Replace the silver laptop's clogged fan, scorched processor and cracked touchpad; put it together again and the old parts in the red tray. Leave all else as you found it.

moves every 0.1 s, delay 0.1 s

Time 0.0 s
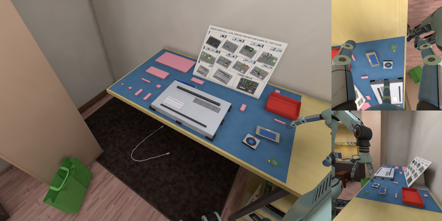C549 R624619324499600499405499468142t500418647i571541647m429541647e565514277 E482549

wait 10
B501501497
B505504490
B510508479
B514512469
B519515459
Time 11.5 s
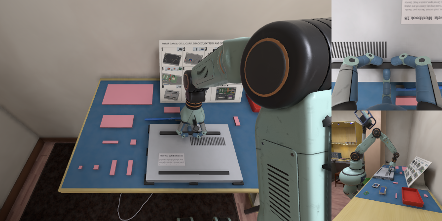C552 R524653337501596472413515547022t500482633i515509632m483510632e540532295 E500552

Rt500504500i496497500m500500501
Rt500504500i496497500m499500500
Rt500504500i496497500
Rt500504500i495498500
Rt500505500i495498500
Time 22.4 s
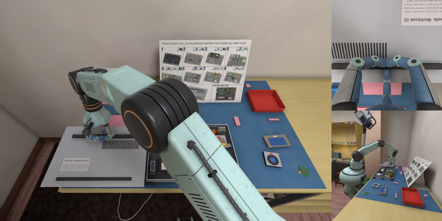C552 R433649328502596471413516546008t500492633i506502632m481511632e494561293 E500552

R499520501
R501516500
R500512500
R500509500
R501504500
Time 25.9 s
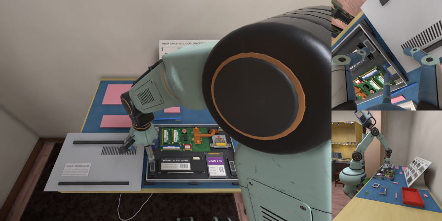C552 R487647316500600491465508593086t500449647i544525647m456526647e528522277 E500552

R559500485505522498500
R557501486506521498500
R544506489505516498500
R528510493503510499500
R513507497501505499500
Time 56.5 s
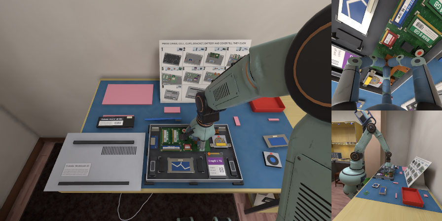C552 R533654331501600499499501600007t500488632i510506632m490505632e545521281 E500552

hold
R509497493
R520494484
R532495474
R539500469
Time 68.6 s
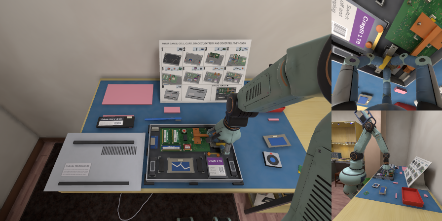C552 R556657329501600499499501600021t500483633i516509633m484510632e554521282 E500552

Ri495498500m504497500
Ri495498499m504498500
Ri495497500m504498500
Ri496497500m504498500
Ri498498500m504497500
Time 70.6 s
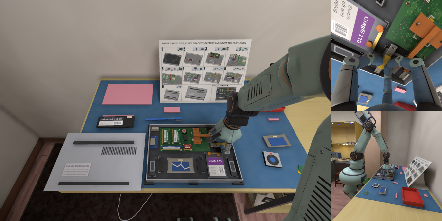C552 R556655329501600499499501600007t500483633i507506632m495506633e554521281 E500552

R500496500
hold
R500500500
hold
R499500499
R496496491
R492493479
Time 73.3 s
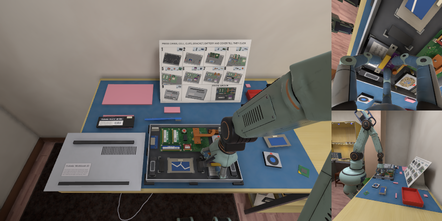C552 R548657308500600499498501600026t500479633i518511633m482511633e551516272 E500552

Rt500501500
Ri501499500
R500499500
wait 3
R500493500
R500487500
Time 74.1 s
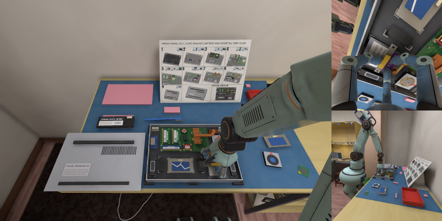C552 R548656308500600499498501600026t500479633i518510633m482511633e551515270 E500552

R500490500
R500497500
hold
hold
R498498509500509500500i499500500m501499499
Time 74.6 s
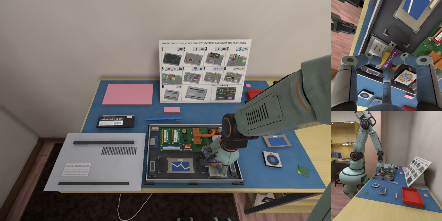C552 R548653308500600499498501600026t500479633i518510633m482511633e551514268 E500552

R497496520500521500500t500503498i496498498m504497497
R495498531500532500500t500501500i499500500m500499500
R493500539500540500500t500502499i497499499m503498499
R492500543500544500500t500500501i501501501m499500501
R493500542501544500500
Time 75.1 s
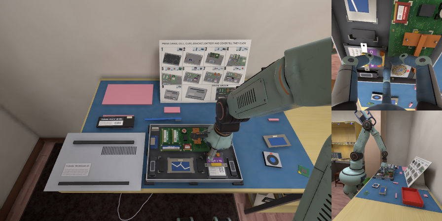C552 R544652326500600499557501582021t500481632i516509632m484509632e550518277 E500552

R495500535501537500500m499501501
R496500525501527500500
R497500514501515500500
R499500504501505500500
hold
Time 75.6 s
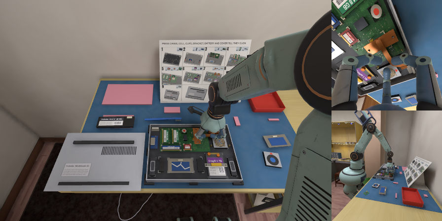C552 R542653337500600499586500551023t500481633i517510633m483510633e549522283 E500552

hold
hold
R500506501500501500500
R500512501499501500500
R500513500
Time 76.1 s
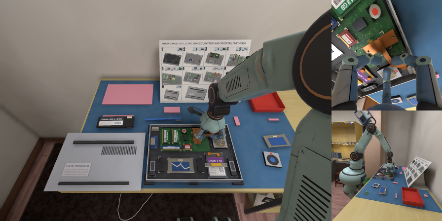C552 R542655337500600499586500551023t500481633i517510633m483510633e548523285 E500552

R500510500
R500507500
R500506500
R500504500
hold
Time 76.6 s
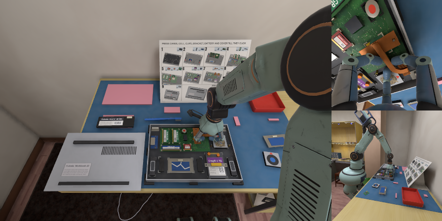C552 R542659337500600499586501551022t500482632i517510633m483510633e548525288 E500552

Rt500499501
hold
Rt500504501i496497500m504497500
hold
Ri498499500m504497500
Rt500503501i501500500m505498500
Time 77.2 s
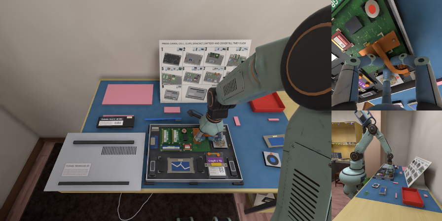C552 R542659337500600499586501551016t500485632i515509633m486507633e548525288 E500552

Rt500504501m501500500
Ri500500499
Rt500504500
Rt500505500
Rt500505500
Rt500505500
Rt500501499m501499499
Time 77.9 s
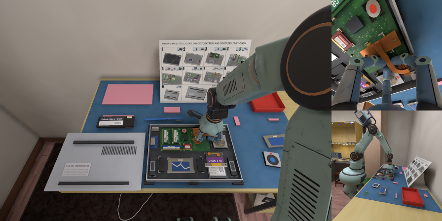C552 R542659337500600499586501551013t500491634i517510633m488507633e548525288 E500552

Rt500503497i495497497m505497497
Rt500506495i491495495m508496495
Rt500507494i490494493m508495494
R500501501500501500500t500507495m506497496
Rt500506496i491494494
hold
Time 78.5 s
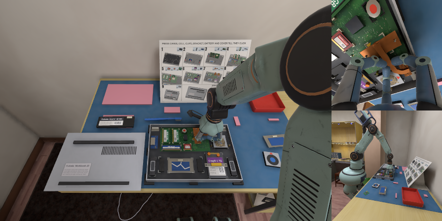C552 R542659337500600499586501550007t500492632i516510632m493503629e548525288 E500552

hold
R501497501
R501494501
R500490500
R500489501
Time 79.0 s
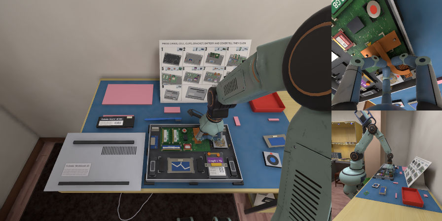C552 R542657337500600499586501550007t500492632i516510632m493503630e548525287 E500552

R501493501
R500497500t500504498i494495497m502500499
hold
Rt500504497i493494495m503499498
R500498501t500505496i491493494m504498497
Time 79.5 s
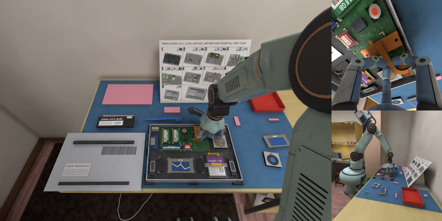C552 R542655337500600499587501550008t500492632i516511633m492504630e549523285 E500552

R501490508500499499500i490493493m505498496
R501484518501499498500
R501488537501498495500i491493494m505498497
R502497553501497493500
R502505557501497493500
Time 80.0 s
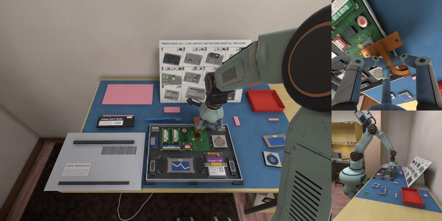C552 R543650350505600500585496552007t500493632i516511633m493503630e548525287 E500552

R503511550501498493500
R502520529
R500527510501499499500
R500524501502499500500
R500516499503500500500
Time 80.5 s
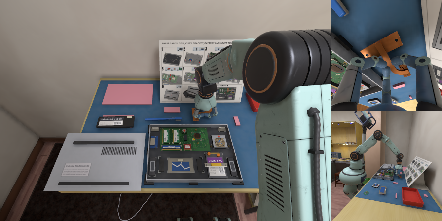C552 R543661366513599501583489555007t500493632i516511633m493503630e545539302 E500552

R500508499
Rt500503498i494494496m502500499
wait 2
Rt500502499i497497498m501500499
R500500500t500500499i499500500m501500500
Rt500498500i502501500m498501500
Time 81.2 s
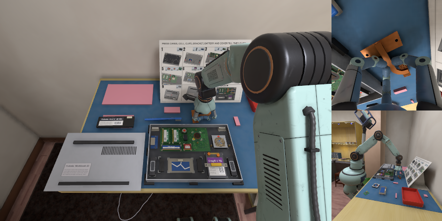C552 R543662366513599503583488554008t500492632i516511633m492504630e545540302 E500552

Rt500496500i503502500m496502500
Rt500487501i507503499m491506501
Rt500486501i507503499m491506502
Rt500487501i502500500m494504502
Rt500491501i497497500
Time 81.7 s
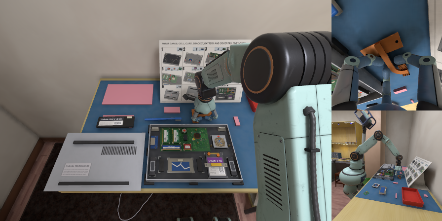C552 R543662366513599503583488554025t500482632i522514632m485508631e545540302 E500552

Rt500493501i495496500m499501501
R500501500t500495502
Ri498499500
Rt500498503
R499500500
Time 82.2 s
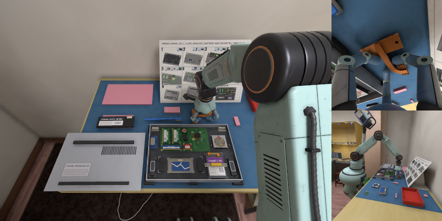C552 R544662366512599503583488554028t500476631i519511632m482510632e545540302 E500552

Rt500499503
Rt500500503
hold
R500502501t500500502
R500496501t500500502
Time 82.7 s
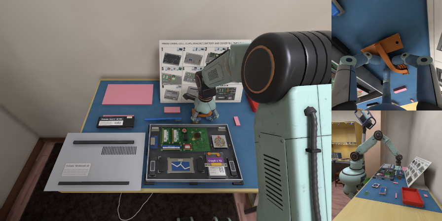C552 R543662366512599503583488554027t500477633i519511632m482510632e545539302 E500552

R500484501
R501474496500502500500t500501499
R503468487500506502500t500502498
R506473473500512505500
R510486458500520508500
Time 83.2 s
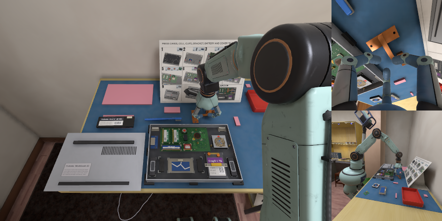C552 R544650363510599503587490549026t500478633i519511632m482510632e547530293 E500552

R512496449499524509500
R512499446498525509500
R511500452497523508500
R508500463497518507500
R505500476498512504500
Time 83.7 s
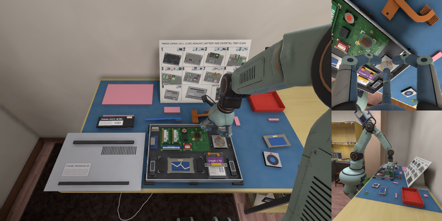C552 R550648339496600500599504512026t500479633i519511632m482510632e552520281 E500552

hold
hold
R500501500
hold
Rt500498502i502501503m498502503
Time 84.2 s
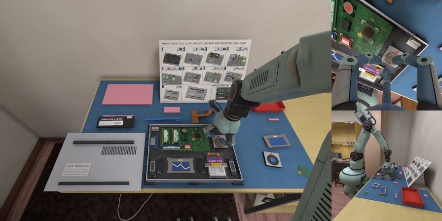C552 R551648332493600499600507501026t500479633i519511632m482510632e553518277 E500552

Rt500485510i513507511m486508511
Rt500463516i532518516m467519516
Rt500449511i544526511m455526511
Rt500461503i538523502m461522502
Rt500475497
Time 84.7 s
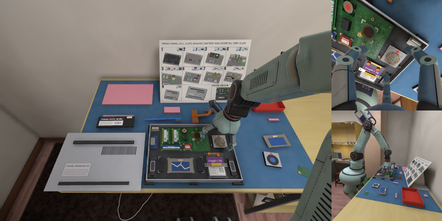C552 R551648332493600498600507502127t500428649i562536649m438536649e553518277 E500552

hold
hold
Rt500499500m499501500
Rt500508501i494496501m506497501
Rt500513503i487492504m514492504
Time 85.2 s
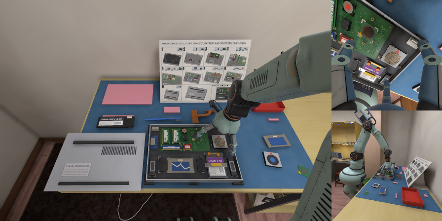C552 R551648332493600499600507502142t500420647i569540647m430540647e553518277 E500552

Rt500512502i487492503m513493503
Rt500511502i488493502m512493502
Rt500509501i491495500m510495500
Rt500509500i492495499m508495499
Rt500508499i493496499m508496499
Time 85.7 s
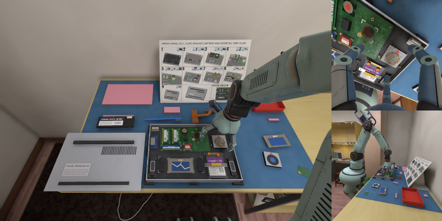C552 R551648332493600499600507502106t500437650i552530650m448530650e553518277 E500552

Rt500508498i493496498m508495498
Rt500510498i493496498m507496498
Rt500509498i494496498m506497498
Rm503498499
hold
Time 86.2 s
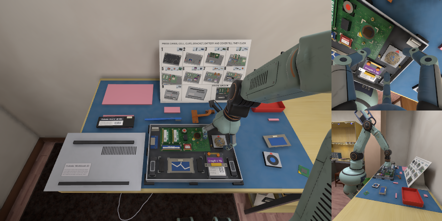C552 R551648332493600499600507502080t500452647i542524647m459524647e553518277 E500552

hold
R500504500t500501500
R500507500
R500505500
hold
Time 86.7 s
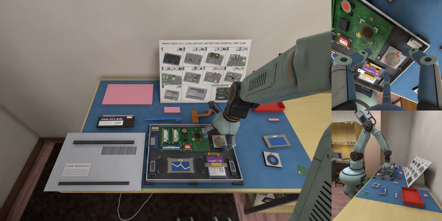C552 R551650332493600498600507502078t500453647i541523647m459524647e554519278 E500552

hold
R500507500500501501500
R500513500
R500512500
R500509499
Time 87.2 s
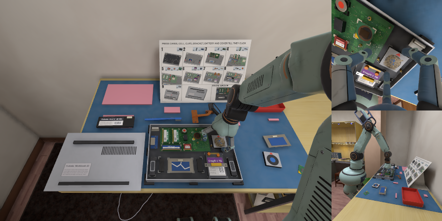C552 R551654332492600498600508501078t500453647i541523647m459524647e554521281 E500552

R500507499
R500506500
hold
R500502500
hold
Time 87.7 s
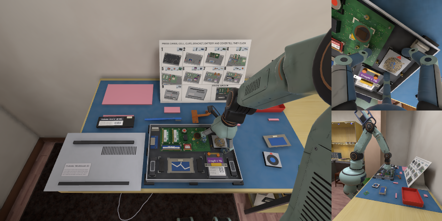C552 R551656332492600499600508501077t500453647i541523647m460523646e554522283 E500552

hold
R500500500
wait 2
Rt500505500i495498500m504497500
hold
Rt500505500i496498500m504497500
Rt500505500i496497500m504498500
Rt500503499i496498499
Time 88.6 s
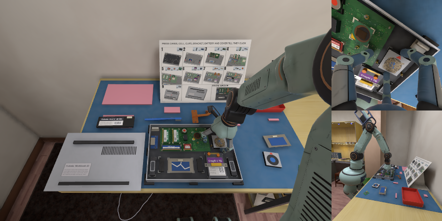C552 R551656332492600499600508501068t500459647i537522647m463521647e554522283 E500552

Rt500506498i491495498m509495498
Rt500509497i485492496m515492496
Rt500510497i483490495m517491495
hold
Rt500493503i497500501m503501501
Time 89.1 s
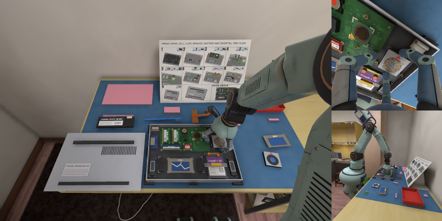C552 R551656332492600499600508501057t500471643i536518646m465518646e554522283 E500552

R498500500
Ri496501501
Ri494499500m505500500
Rm506499499
Ri493498499
R500498500i492498499m507498499
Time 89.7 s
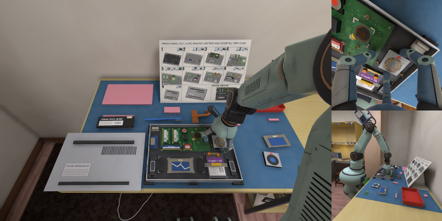C552 R551656332492600499600508501065t500463647i536521647m464521647e554522283 E500552

R500495500i492497499m507498499
R500491500i491497499m508498499
R500488500i491497498m509498498
R500490500i490497498
R500495500m510498498
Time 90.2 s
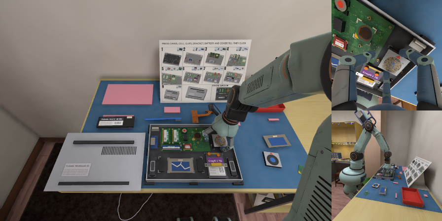C552 R551653332492600499600508501064t500463647i536520647m464520647e554520280 E500552

Ri489498498m510498498
Rm511498498
Ri488498498
R504495503500498500500m512497498
R510488507500494500500i487498497m512497497
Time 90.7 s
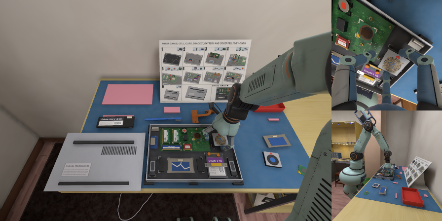C552 R551651332492600498600508501063t500463647i536519647m464520647e554520280 E500552

R522487514501487500500m513497497
R537493524502478499500i486498497
R546499531502472498500m514498497
R550501533502469498500
R551500532502469498500i485499497m515498497
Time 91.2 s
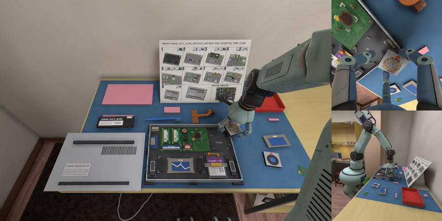C552 R571647346494600498590507543063t500462647i535519647m464519647e561524285 E500552

R551500532502469498500
R551500533502469498500i484499496m516498497
R550500533502469498500
R550500533502469498500
R550501532502469498500i483498496m517499496
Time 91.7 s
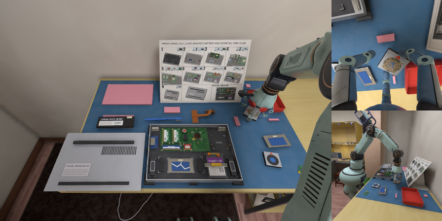C552 R599647364496600498551503586063t500463647i535519647m464519647e573537297 E500552

R550501532502470498500m518499496
R549500532502470498500
R543500528502473498500i482498496m518498496
R534500522501479498500m519498496
R522500514501486498500
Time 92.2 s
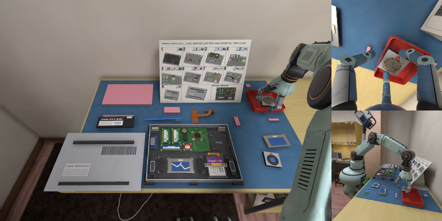C552 R623647380499600499502501600063t500462647i535519647m465519647e586557307 E500552

R509500507i481498496m520498496
R501500502i481498495m520498495
Ri480498495m521498495
hold
R500500500
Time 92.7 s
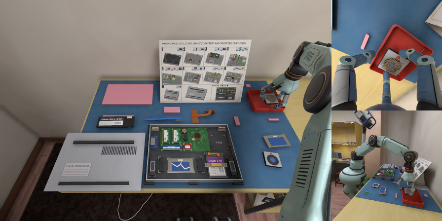C552 R626647382500600500497500600063t500463647i535519647m465520647e587559308 E500552

Ri479497495m522497495
R499505500500501500500
R497513499500503500500
R497519499500504500500i478497495m523497494
R498520500
R499518500i477497494m524497494
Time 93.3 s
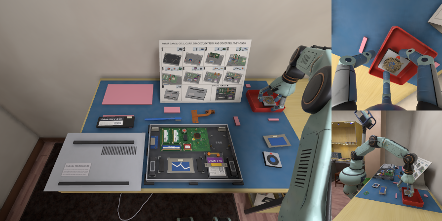C552 R625652382500600500500500600063t500463647i535519647m465520647e587561309 E500552

R500513500
R500507500
R500502500i476497494m525496493
hold
hold
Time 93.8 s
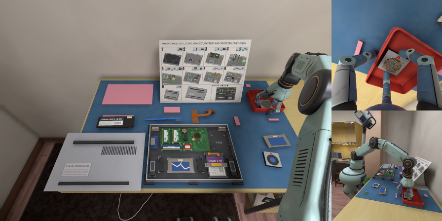C552 R625658382500600500501500600063t500463647i535519647m465520647e588563310 E500552

Ri475497494m526496493
Rt500493500i480500495m521499495
Rt500485500i488505497m513504497
Rt500487500i490506497m511505497
Ri491505497m509505497
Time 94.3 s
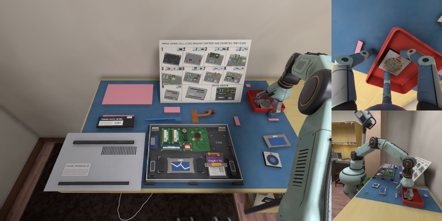C552 R625658382500600500501500600075t500450647i536525646m465524646e588563310 E500552

Ri492502498m507503498
Ri493502499m506502499
Ri494502499m505502499
Ri495502499m504502499
Ri497501500m502502500
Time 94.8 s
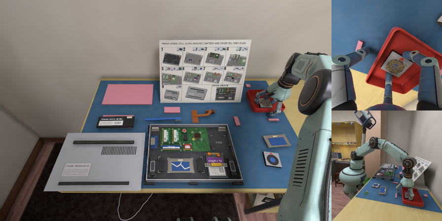C552 R625658382500600500501500600081t500448647i536530646m464529646e588563310 E500552

Ri498500500m500499500
Ri500499500m499498500
Ri501499500m497498500
Ri502498500m498500500
Ri506496501m496499501
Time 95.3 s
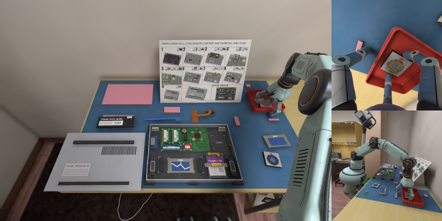C552 R625658382500600500501500600082t500448647i537529646m461527646e588563310 E500552

Ri507497501m495499501
Rm495499501
Ri503500500
Rm498500500
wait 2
R500487498500501500500t500505500i496497500m504498500
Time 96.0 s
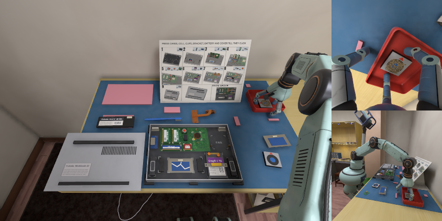C552 R625658382500600500501500600088t500448647i545526647m455526647e588563310 E500552

R498474493500505500500
R491475476500517501500m504497500
R485484458500530502500t500503499i495497499m504497499
R481491448499539502500t500509498i488493498m511493498
R480496444499542503500t500501500i500501500m501500500
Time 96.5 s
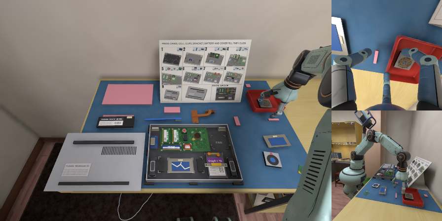C552 R619648366499600501541500591070t500456646i537521646m462522646e583543299 E500552

R479499442499543503500t500498501i504502501m497502501
R479500441498543503500m495503501
R479500442497543503500t500498500
R480500443497543503500i501501500
R480500443497542503500
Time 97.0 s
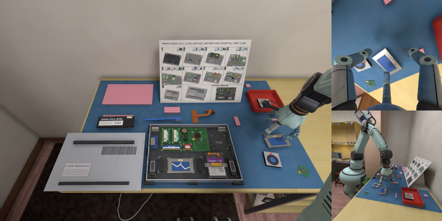C552 R608648334495600501595504532076t500454647i540523647m460523647e575524282 E500552

R481501446497539503500
R486509461498529502500
R492517477498517502500
R497513491498508501500
R499504498
